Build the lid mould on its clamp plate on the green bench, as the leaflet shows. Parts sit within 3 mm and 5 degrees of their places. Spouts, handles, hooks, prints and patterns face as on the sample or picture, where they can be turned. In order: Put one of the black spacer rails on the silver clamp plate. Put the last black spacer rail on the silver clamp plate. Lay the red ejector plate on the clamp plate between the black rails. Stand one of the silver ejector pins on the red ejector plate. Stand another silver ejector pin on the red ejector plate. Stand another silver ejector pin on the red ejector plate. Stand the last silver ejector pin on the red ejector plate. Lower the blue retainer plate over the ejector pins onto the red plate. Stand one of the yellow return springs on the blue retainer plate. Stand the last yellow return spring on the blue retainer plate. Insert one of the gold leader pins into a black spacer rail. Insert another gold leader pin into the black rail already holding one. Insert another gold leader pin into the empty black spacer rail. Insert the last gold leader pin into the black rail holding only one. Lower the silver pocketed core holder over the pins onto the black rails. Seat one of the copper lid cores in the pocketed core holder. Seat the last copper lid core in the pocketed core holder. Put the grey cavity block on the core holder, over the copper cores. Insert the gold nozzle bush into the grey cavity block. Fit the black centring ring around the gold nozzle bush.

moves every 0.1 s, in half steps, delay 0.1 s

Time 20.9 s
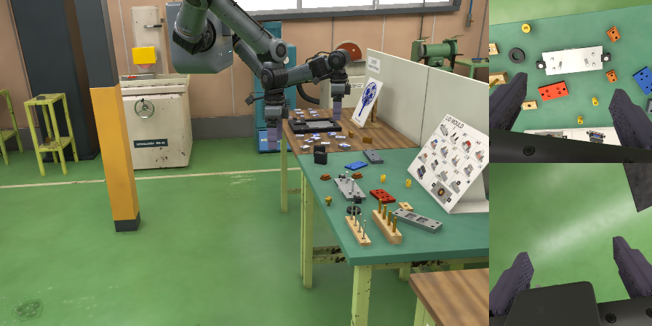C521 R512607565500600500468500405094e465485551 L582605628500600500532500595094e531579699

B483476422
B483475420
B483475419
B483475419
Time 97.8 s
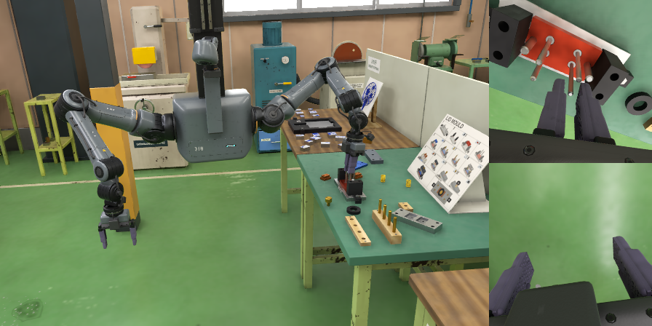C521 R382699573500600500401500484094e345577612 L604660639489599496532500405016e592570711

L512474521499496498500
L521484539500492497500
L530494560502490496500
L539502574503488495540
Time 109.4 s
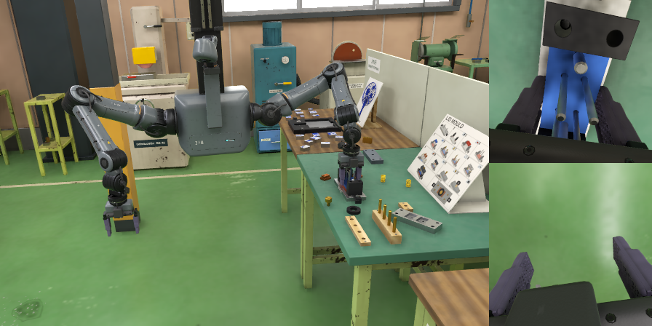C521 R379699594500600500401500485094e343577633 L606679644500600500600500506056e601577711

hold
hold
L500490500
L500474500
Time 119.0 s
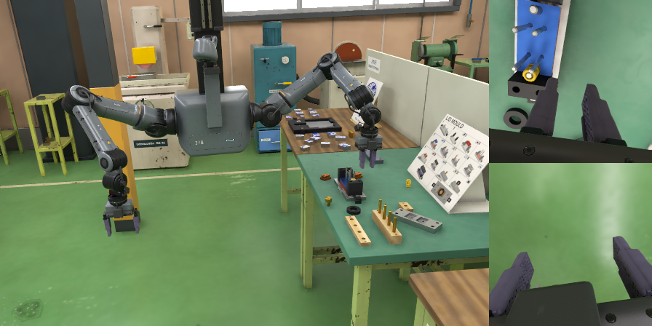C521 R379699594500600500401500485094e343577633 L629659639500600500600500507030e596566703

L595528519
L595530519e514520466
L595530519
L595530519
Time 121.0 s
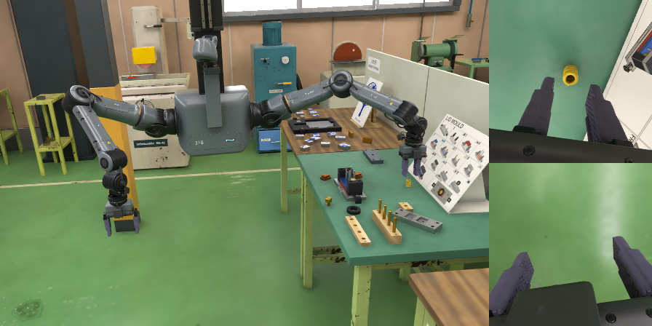C521 R379699594500600500401500485094e343577633 L670673648500600500600500507038e603582684

L500526500
L497536500
L498538501
L500530500
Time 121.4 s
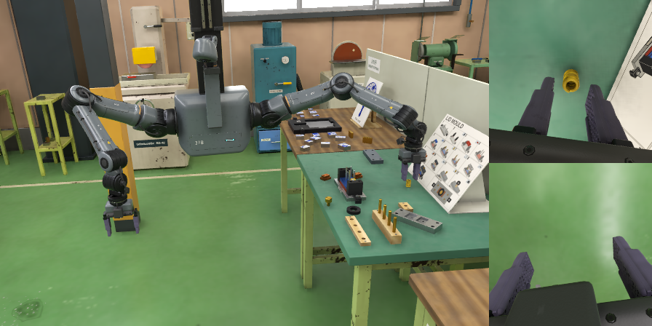C521 R379699594500600500401500485094e343577633 L670681648500600500600500507038e605585685

L500516500
L500506500
L500502500
hold
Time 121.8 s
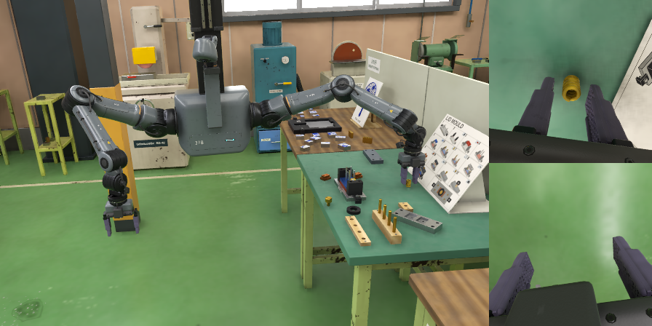C521 R379699594500600500401500485094e343577633 L670682648500600500600500507038e605586685

L500500500500500500462
hold
hold
hold
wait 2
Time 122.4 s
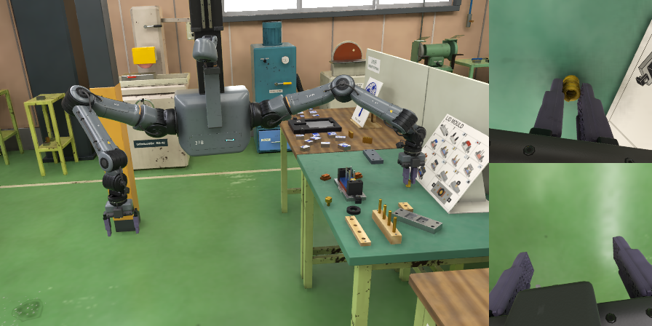C521 R379699594500600500401500485094e343577633 L670682648500600500600500507019e605586685

L500498500
L497488500
L494478499
L483464501
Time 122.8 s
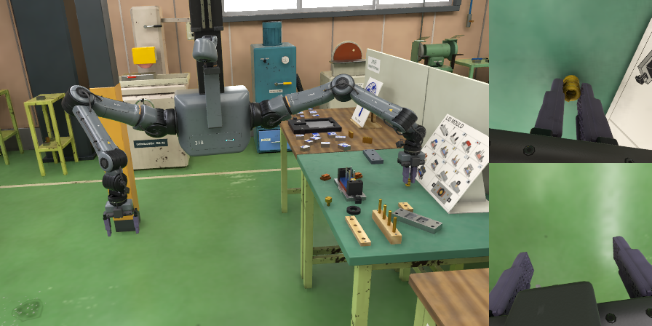C521 R379699594500600500401500485094e343577633 L668679648500600500600500507019e605585685

L470454504
L451448506
L434448507e477446551
L418450509e472444561
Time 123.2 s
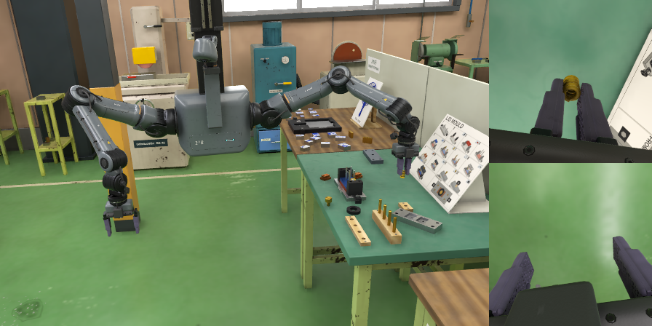C521 R379699594500600500401500485094e343577633 L659669648501600500600500506019e601575695

L405452512
L396456511
L393462511
L393466511
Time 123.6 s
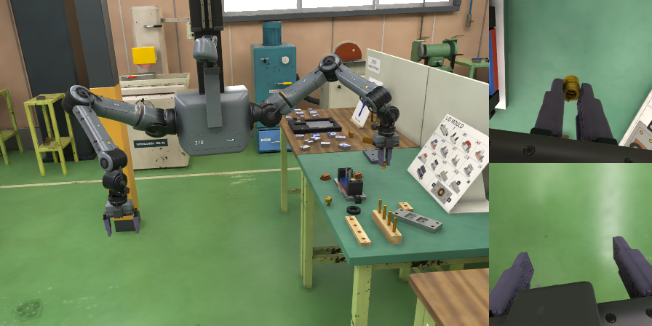C521 R379699594500600500401500485094e343577633 L637659651501600500600499506019e595566710

L395468509e467472549
L402474509
L411486507
L425504506
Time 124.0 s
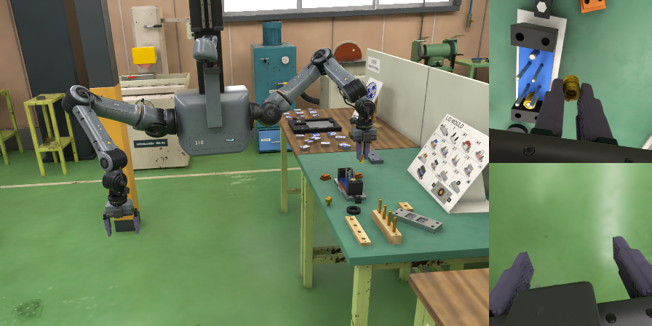C521 R379699594500600500401500485094e343577633 L615654653501600500600499506019e589562720

L443520505
L461530503
L477530500
L489518499
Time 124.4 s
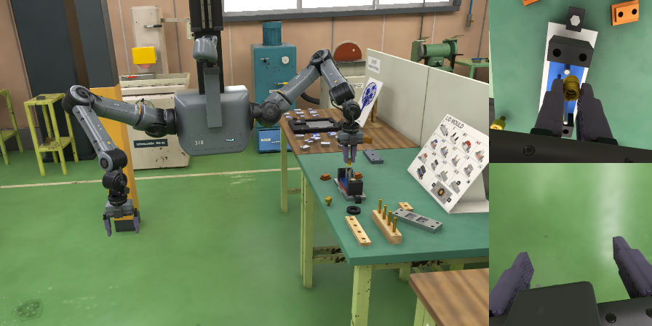C521 R379699594500600500401500485094e343577633 L606659654500600500600500507019e590564723

L497506500
hold
hold
L500510500
L500522500
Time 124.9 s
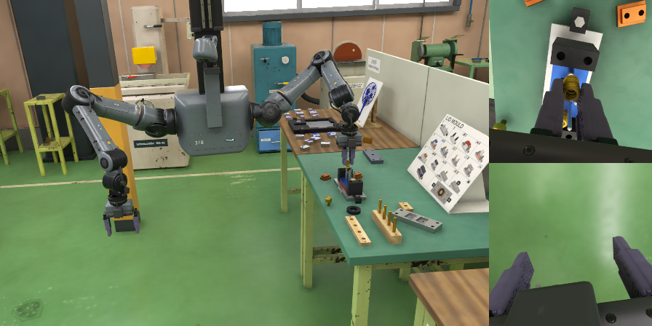C521 R379699594500600500401500485094e343577633 L606660654500600500600500506019e590565722

L500522500
L500514500
L500510500
L500510500
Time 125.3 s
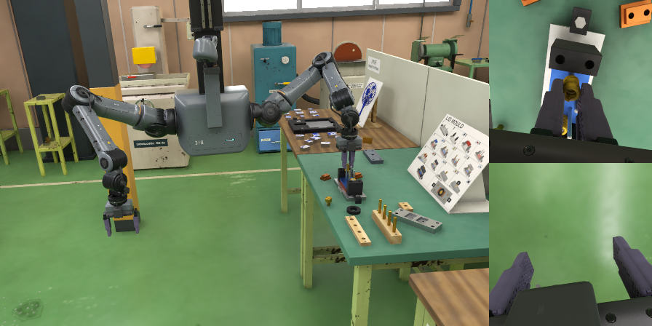C521 R379699594500600500401500485094e343577633 L606665654500600500600500506019e592567722

L500514500
L500520500
L500526500
L500526500
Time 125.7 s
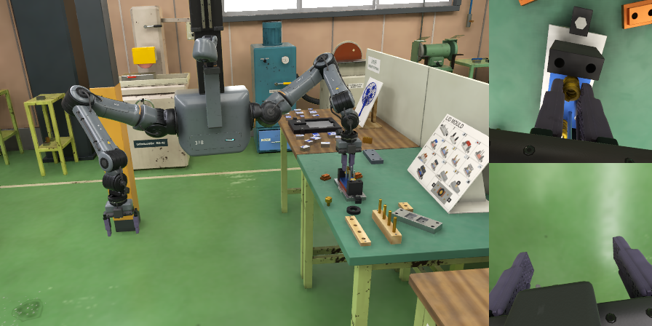C521 R379699594500600500401500485094e343577633 L606669654500600500600500506019e593569721

L500520500
L500514500
hold
L500502500
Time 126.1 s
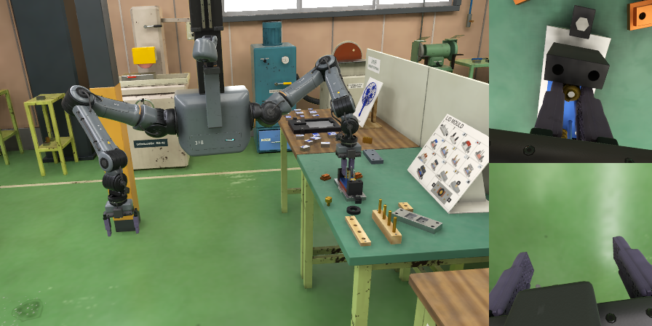C521 R379699594500600500401500485094e343577633 L606672654500600500600500506019e595570720

hold
hold
L500502500500500500511
hold
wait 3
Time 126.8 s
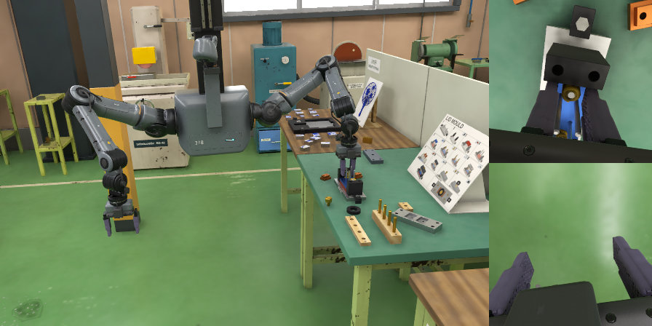C521 R379699594500600500401500485094e343577633 L606673654500600500600500506030e595570720

hold
L500488500
L500470500
L500454500
L500442500e475470510
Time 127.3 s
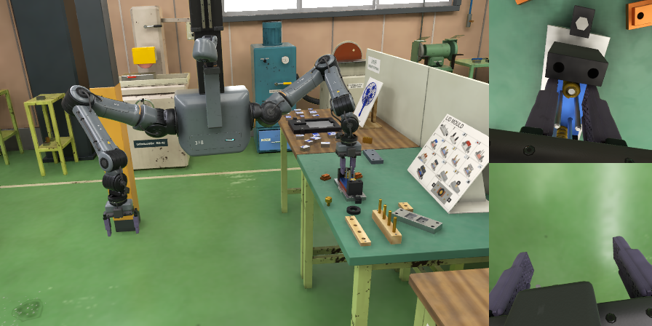C521 R379699594500600500401500485094e343577633 L606667654500600500600500506030e593568721

L502440493
L503450485500502500500
L507464467500504500500
L509476444500506500500
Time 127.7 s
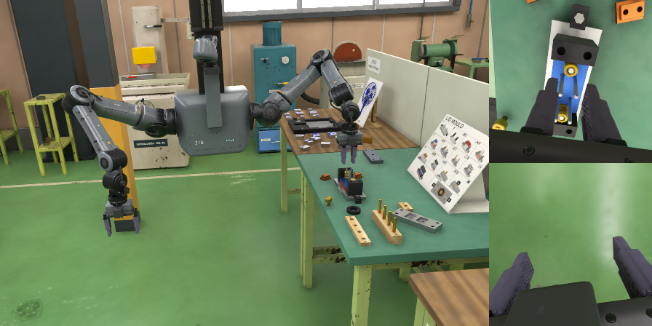C521 R379699594500600500401500485094e343577633 L607656650500600500600500505030e590563720

L511486424500508500500
L513492410500508500500e516494414
L515498404500510500500e510494403
L517502402500510500500e503496401
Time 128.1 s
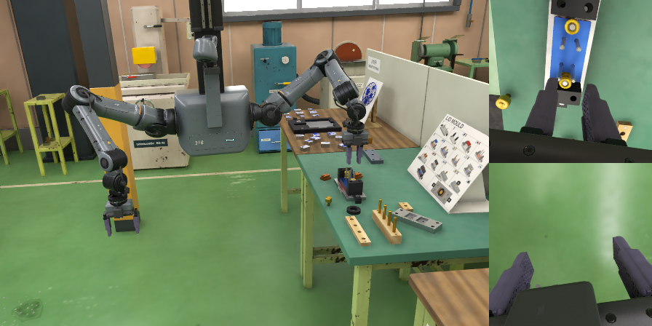C521 R379699594500600500401500485094e343577633 L609653631500600500600500498030e593562702

L515506404500510500500e496498401
L515508404500510500500e490500403
L515510404498510501500e484504403
L515510404497510500500
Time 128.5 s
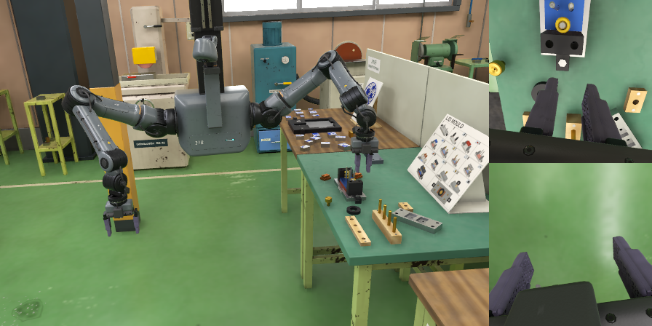C521 R379699594500600500401500485094e343577633 L613655610499600501600501491030e591562679

L515510404499510498500e481520405
L515510404499510498500e481532402
L516510408499508498500
L515510419500508500500
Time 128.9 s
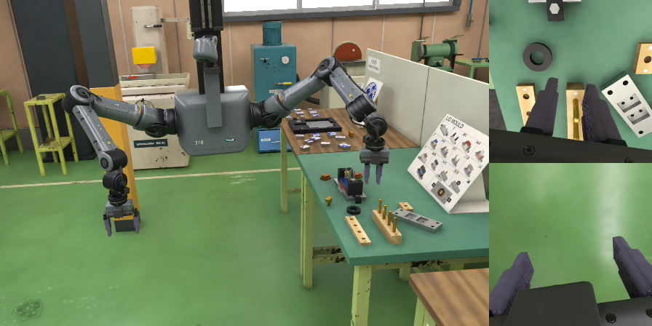C521 R379699594500600500401500485094e343577633 L616657591500600500599500484030e585568658

L513508439500506500500
L508506458499504498500
L504504479
hold
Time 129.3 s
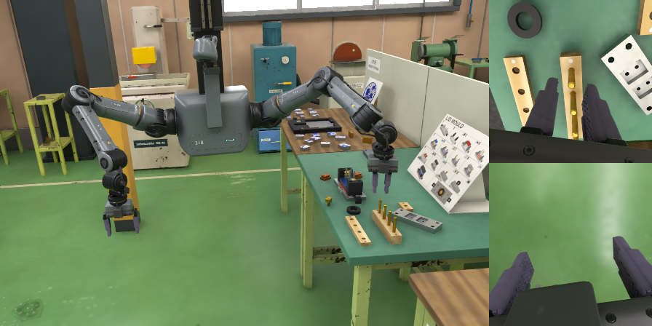C521 R379699594500600500401500485094e343577633 L618659579500600501598500480030e581572647

hold
hold
hold
hold
L501498502
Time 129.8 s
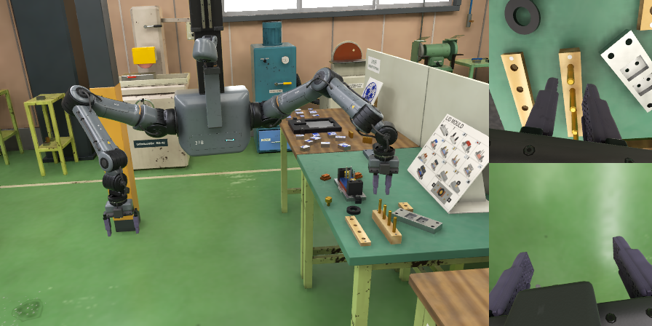C521 R379699594500600500401500485094e343577633 L618659579500600500598500481030e581572647

hold
hold
hold
L500518500
L500534500
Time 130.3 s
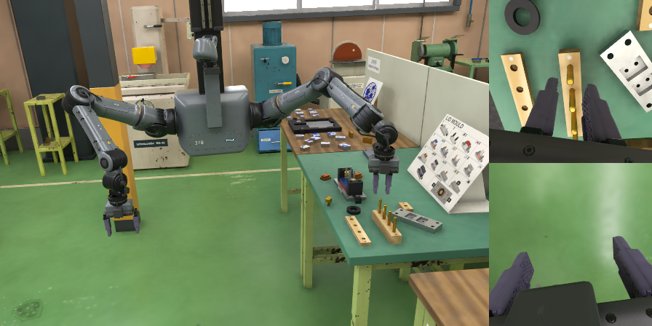C521 R379699594500600500401500485094e343577633 L618660579500600500598500481030e581573647

L501548502
L500552500
L500540500
L500522500
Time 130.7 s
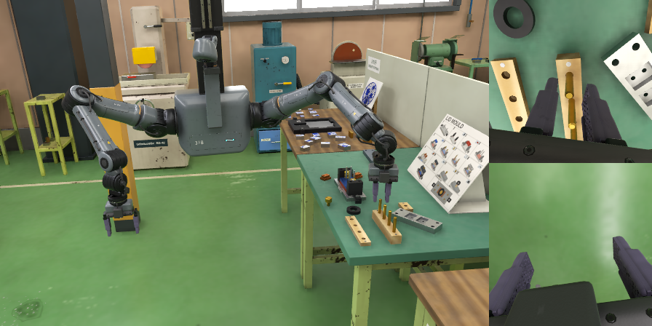C521 R379699594500600500401500485094e343577633 L618670579500600500598500481030e584577646

hold
L500502500
L500500500498500501470
hold
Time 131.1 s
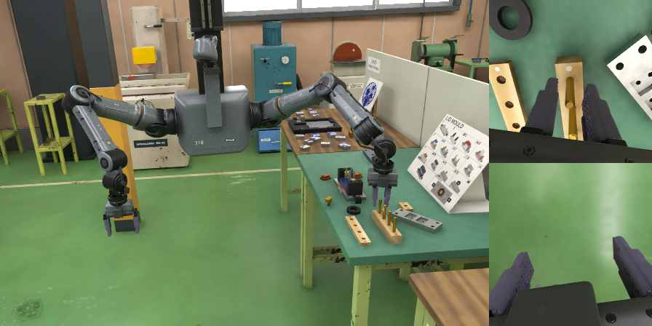C521 R379699594500600500401500485094e343577633 L618671579500600500598500481030e584578647

L500500500500500500500
hold
hold
hold
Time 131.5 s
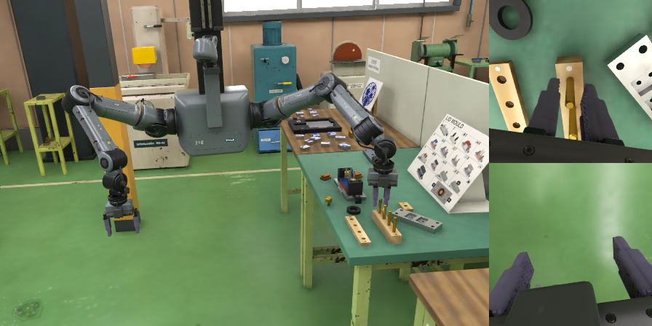C521 R379699594500600500401500485094e343577633 L618671579500600500598500481012e584578647

hold
hold
L500498500
L500488500
L500476500
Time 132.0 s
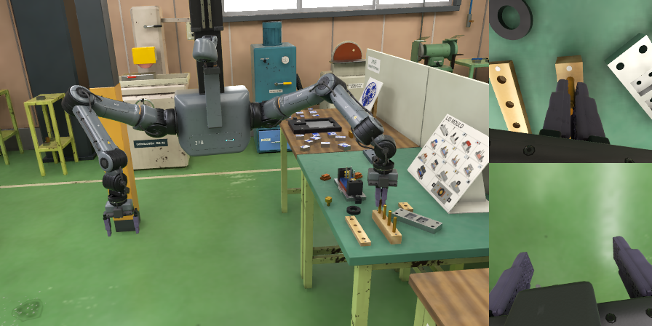C521 R379699594500600500401500485094e343577633 L618670579500600500598500481009e584578647

L502466499
L501460502
L499456511
L494458525
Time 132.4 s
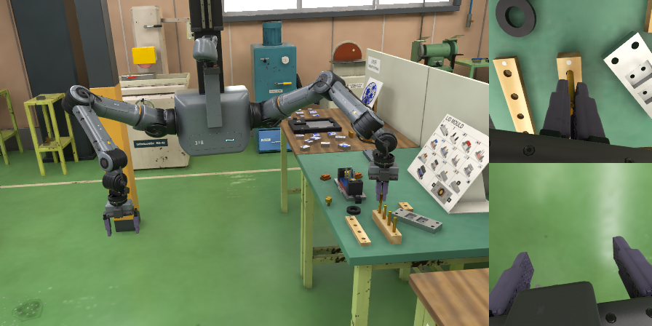C521 R379699594500600500401500485094e343577633 L618663579500600500598500481009e583573648

L489460550
L485462574e531468578
L483466591
L481470602
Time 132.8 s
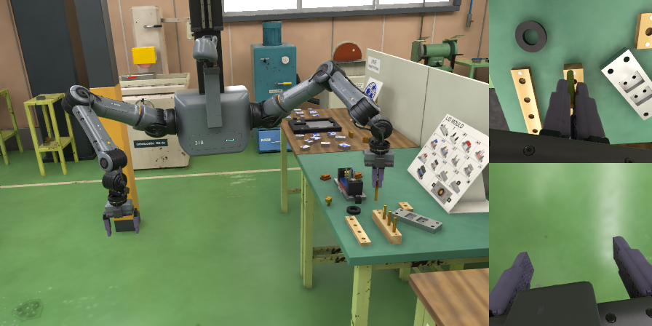C521 R379699594500600500401500485094e343577633 L615653595500600499598500481009e588566665

L478472607e524474611
L475474607e516480610
L477474606e509488608
L478474607e499486608
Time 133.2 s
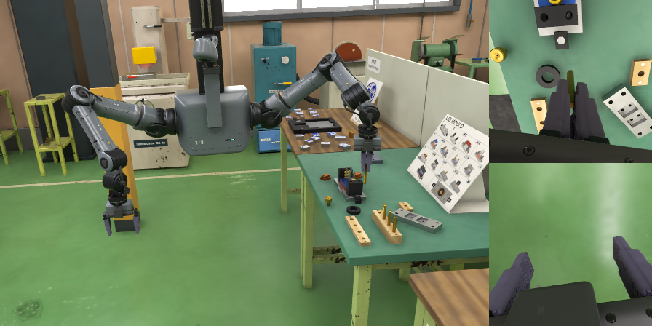C521 R379699594500600500401500485094e343577633 L611648615500600499598500480009e593562690

L478476607e481476605
L479480609e474480602
L479488609e477494603
L478496607e476504601
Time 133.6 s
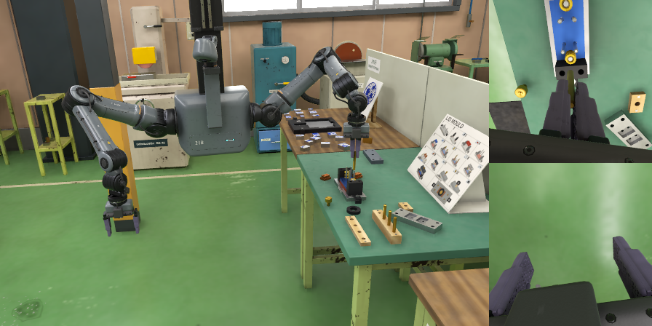C521 R379699594500600500401500485094e343577633 L606643638500600499598500480009e589559714

L480508597
L484518582
L489528557
L493534533
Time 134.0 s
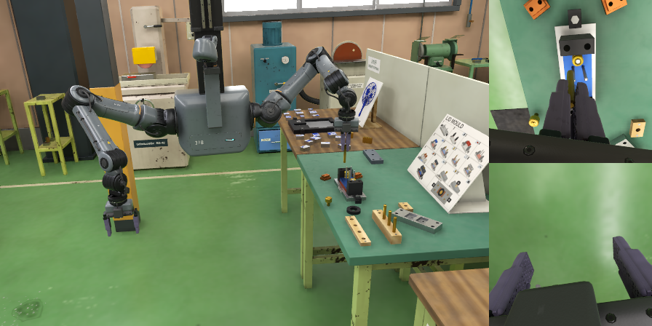C521 R379699594500600500401500485094e343577633 L602647659500600500598500480009e584562730

L497534515
L498528504
L500514500
L500504500
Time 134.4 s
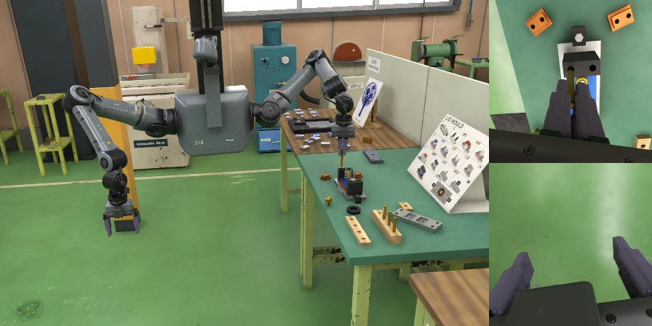C521 R379699594500600500401500485094e343577633 L601653661500600500598500480009e585565732

hold
hold
L500504500
L503510500
L501512502
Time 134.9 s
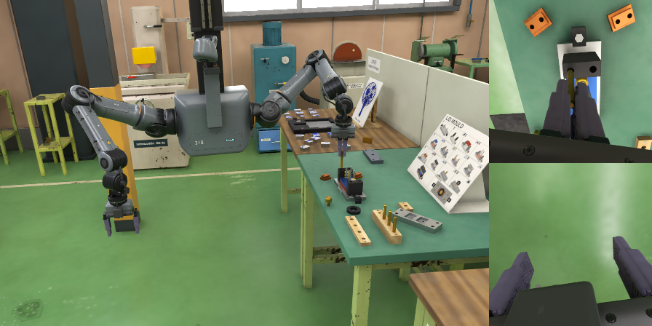C521 R379699594500600500401500485094e343577633 L601654661500600500598500481009e586565732

L500514500
L497524500
L497534502
L497538502
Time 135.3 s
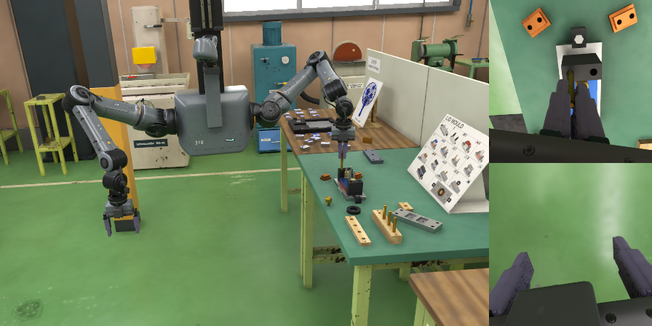C521 R379699594500600500401500485094e343577633 L601657661500600500598500481009e587566731

L497540502
L497538502
L497536502
L497536502
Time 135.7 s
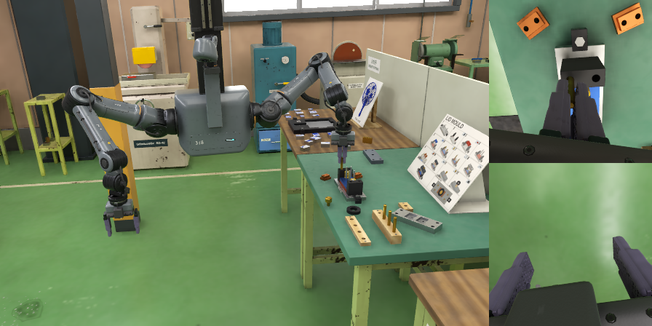C521 R379699594500600500401500485094e343577633 L601663661500600500598500481009e589568731

L497538502
L496534501
L494530502
hold
